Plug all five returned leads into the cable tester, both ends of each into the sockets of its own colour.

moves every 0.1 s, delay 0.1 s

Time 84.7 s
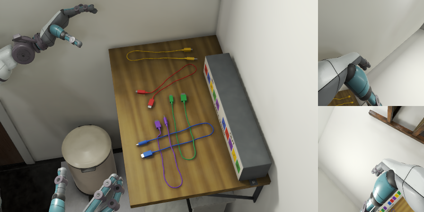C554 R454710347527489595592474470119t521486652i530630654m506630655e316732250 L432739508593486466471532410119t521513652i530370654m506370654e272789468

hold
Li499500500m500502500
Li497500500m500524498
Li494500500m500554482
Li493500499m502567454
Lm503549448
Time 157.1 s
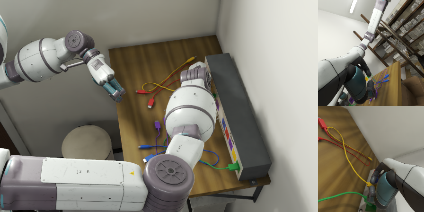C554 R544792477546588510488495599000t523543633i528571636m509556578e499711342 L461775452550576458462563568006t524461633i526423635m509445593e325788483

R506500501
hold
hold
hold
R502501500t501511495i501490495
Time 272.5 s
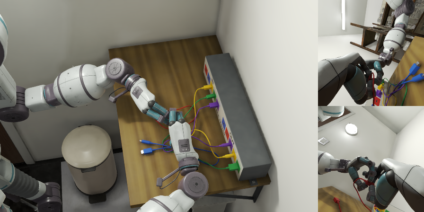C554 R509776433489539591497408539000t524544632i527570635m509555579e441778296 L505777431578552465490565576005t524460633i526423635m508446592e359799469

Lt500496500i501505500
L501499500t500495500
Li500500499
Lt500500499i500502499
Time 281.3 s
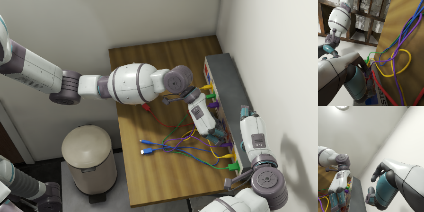C554 R560748404505573568498432573008t524538633i526579635m509555593e472740284 L551793426571571497490514599000t524457633i527428636m509444579e411787478

L503500500498501500500
L503501500
L504501500500500500500
hold
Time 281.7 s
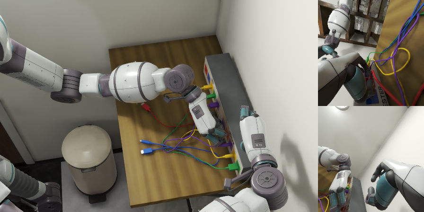C554 R560748404505573568498432573008t524538633i526579635m509555593e472740284 L551793426570571496492514599000t525457633i528428636m509444579e412787479

hold
L504502500499500498500
L504503500497500496500
L504504500497500495500
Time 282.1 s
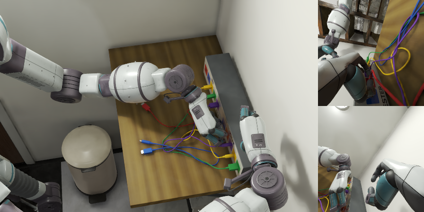C554 R560748404505573568498432573008t524538633i526579635m509555593e472740284 L552793426571570496492513599000t525457633i528428636m509444579e412787479

L503503500498500496500
L503502500499500497500
L503501500500500498500
L503501499
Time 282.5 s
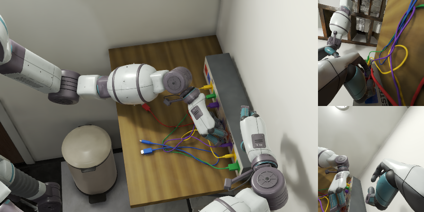C554 R560748404505573568498432573008t524538633i526579635m509555593e472740284 L553793426575566494493517598000t524456632i528428636m509444579e409788478

L503502499
Le501502495
hold
hold
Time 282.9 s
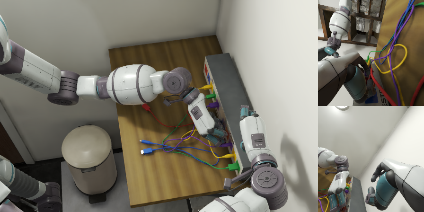C554 R560748404505573568498432573008t524538633i526579635m509555593e472740284 L553794426576565494493517598000t524456632i528428636m509444579e409788478

hold
L502501500t503485493i502515492
L500500500t501495498i500505498
Lt500501500i499500500
L499501499500500501500i499499500
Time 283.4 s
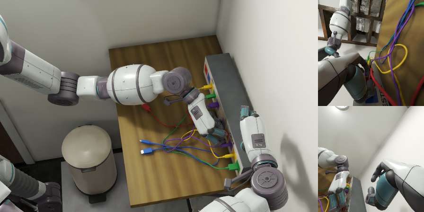C554 R560748404505573568498432573008t524538633i526579635m509555593e472740284 L553793426576565494493517598000t525457633i529428636m509444579e409789478

L497500499499499507500t500501500i500499500
L494500498498499514500t500501500i500499500
L491501497497499520500t500503500i500497500
L490501497497499522500i500496499
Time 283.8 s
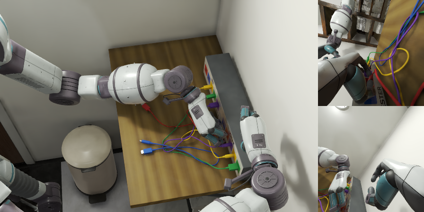C554 R560748404505573568498432573008t524538633i526579635m509555593e472740284 L551794426569572494491517598003t524459633i528427636m509444579e411788478

L491501497497499519500m500500501
L493500498498499514500t501500500m500501503
L496500499499500508500t500499500i499499500m500501507
Li499500500m500502509
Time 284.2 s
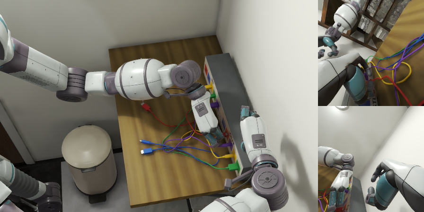C554 R561748404505573568498432573008t524538633i526579635m509555593e472740284 L546795425547588492484517597007t524461633i528423635m509445581e419784479

L500501500500500501500i499500500m500501509
Lm500500507
L500500500499500499500t500499500i499501500
L498500499497500494500
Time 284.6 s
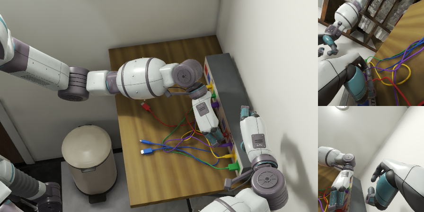C554 R560748404505573568498432573008t524538633i526579635m509555593e472740284 L546795425545589491484517597005t524460633i527423635m509446591e419784479

L496502499496499489500t501495498i501505498m500500498
L495505499494498485500t500500501i500501500m500500501e469517490
L497505501494498484500t500496499i500504499m500500499e468517488
L499507501494499484500t499502501i499499501m500500502
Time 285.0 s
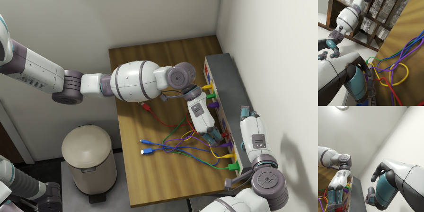C554 R561748404505573568498432573008t524538633i526579635m509555593e472740284 L545795424557581487486525596001t525457632i527426634m509446591e411788477

L502507501495499486500i500499501
L503507500497499491500t500502501
L503505500
L503504500
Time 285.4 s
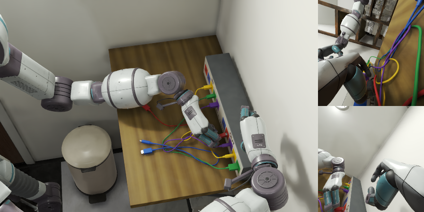C554 R560748404505573568498432573008t524538633i526579635m509555593e472740284 L546797425571569483490534593003t524459633i527425635m509446593e402792474

hold
L502502500
hold
hold
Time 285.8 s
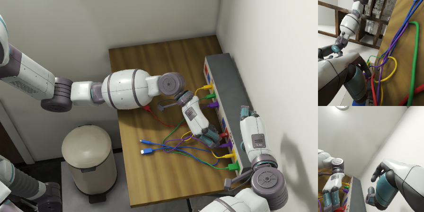C554 R560748404505573568498432573008t524538633i526579635m509555593e472740284 L547798425571568482490534593003t524459633i527425635m509446593e402792473

hold
Lt500496500i500504500
L502502500t500494500i500505500
Li501505500
L502501500500499499500t500496500i501505500
Lt500497500i501505500
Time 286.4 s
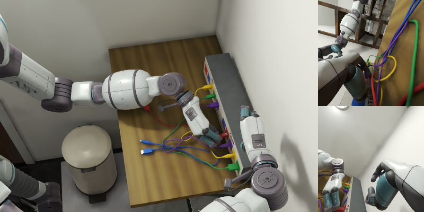C554 R560748404505573568498432573008t524538633i526579635m509555593e472740284 L547799425571568483490534593000t524454633i527429636m509446593e402792473

L500499500500500500500t500498498i500504498
L501498500500500503500t501489494i502511493m500500497
L501497500499500506500t503482490i504518489m500501496
L501496500499500509500t503480489i504519488
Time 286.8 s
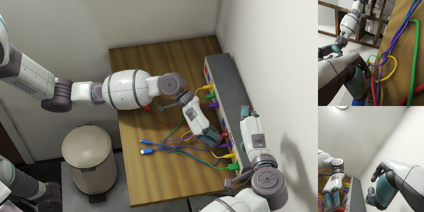C554 R560748404505573568498432573008t524538633i526579635m509555593e472740284 L547799425571569483489534593000t524453633i527432635m509446592e403792473

L501495500498500511500m500500496
L501494500498500512500i504518489m500500496
L501494501498500512500m500500496
L501494501498500511500m500500496
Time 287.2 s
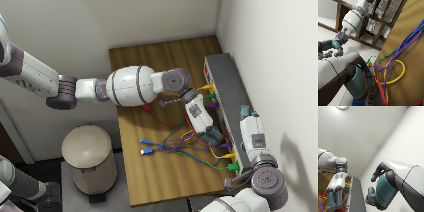C554 R560748404505573568498432573008t524538633i526579635m509555593e472740284 L547797424559579481483534592000t525452632i528433635m509446586e409789475

L502495501498500510500
L502496500498500509500m500500496
L502497500499500506500
Lm500499497
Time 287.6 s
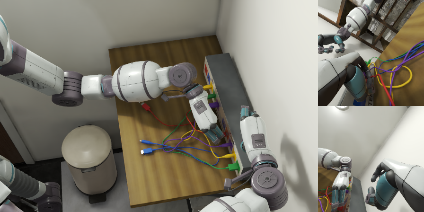C554 R560748404505573568498432573008t524538633i526579635m509555593e472740284 L546795424549585479479534592000t525452632i528433635m509446583e413787476

L502499501500500501500
hold
Lm500499498
hold
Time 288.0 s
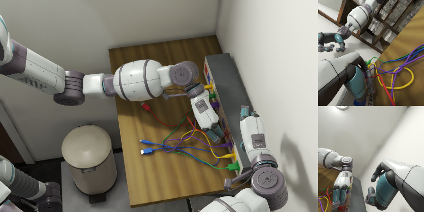C554 R560748404505573568498432573008t524538633i526579635m509555593e472740284 L546795425547586479478534592000t525452632i528433635m509445579e414787476

L502500500
L502499500504500501500
L502499500508500501500
L503498500510500502500
L503499500509500502500
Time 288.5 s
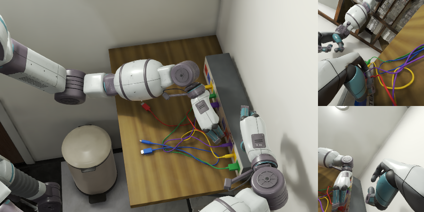C554 R560748404505573568498432573008t524538633i526579635m509555593e472740284 L546795425546587484478529593000t525452632i528433635m509445578e416786477

L503499501500500500500e502500497
L503500502489500498500
L502501502485500497500
L502499502488500498500
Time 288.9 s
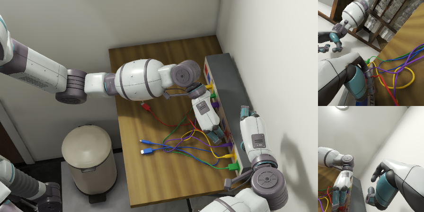C554 R560748404505573568498432573008t524538633i526579635m509555593e472740284 L547795425546588484478529593000t525452632i528433635m509445578e416786477

L503500501499500500500
L503500500508500501500
L503499500509500501500
L503500500
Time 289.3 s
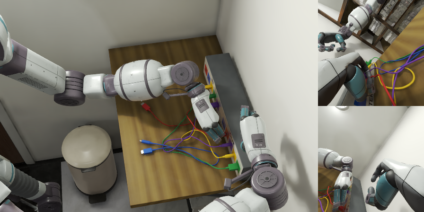C554 R560748404505573568498432573008t524538633i526579635m509555593e472740284 L547795425546586480478533592000t525452632i528433635m509445578e415786476

hold
hold
L504500501
L505501501
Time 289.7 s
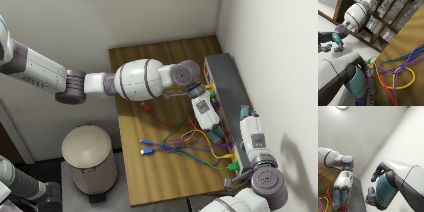C554 R560748404505573568498432573008t524538633i526579635m509555593e472740284 L547795425546587484478529593000t525452632i528433635m509445578e416786477

L507501501
L508501502
L508501501
L508501502
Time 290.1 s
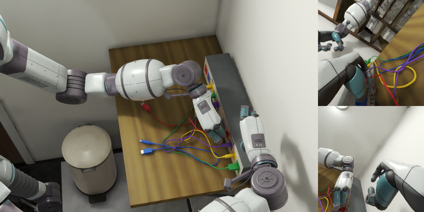C554 R560748404505573568498432573008t524538633i526579635m509555593e472740284 L548795425546587484478529593000t525452632i528433634m509445578e417785477

hold
hold
hold
L504500501t501483491i503515491m500500501
L500500500t500493496i501505496m500501506
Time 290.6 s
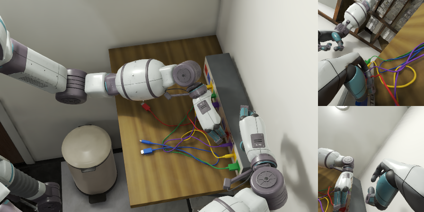C554 R560748404505573568498432573008t524538633i526579635m509555593e472740284 L548795425546587483478529593000t525452632i528433634m509445578e417785477

L498499500t499504500i499494500m500501511
L498498500t499508501i498490501m500499510
L497495499t499509501i498489501m500500509
L496492500i499493501m500501504
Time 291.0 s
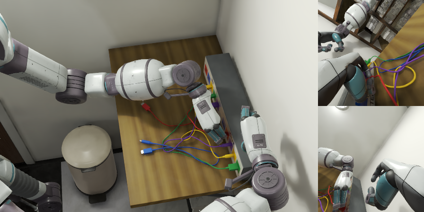C554 R561748404505573568498432573008t524538633i526579635m509555593e472740284 L547795425546587484478529593001t524457633i527426635m509445589e416785477

L491489505500499500500i500498500m500500502
R500500500 L487487511t500500501i500501500m500500501
L482486521502496497500t500499500e479505511
L479485531503493493500e470507513
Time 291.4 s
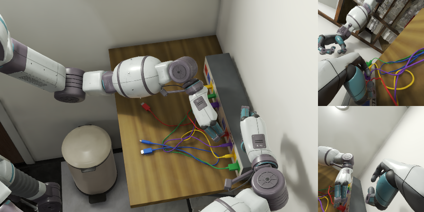C554 R561748404505573568498432573008t524538633i526579635m509555593e472740284 L543790428547587485477529593007t524462633i526422635m509446592e412786481

L478488538504492492500e464508516
L480491542505491492500e464506517
L482494545506490492500e464505516
L484495544506491491500e464504514
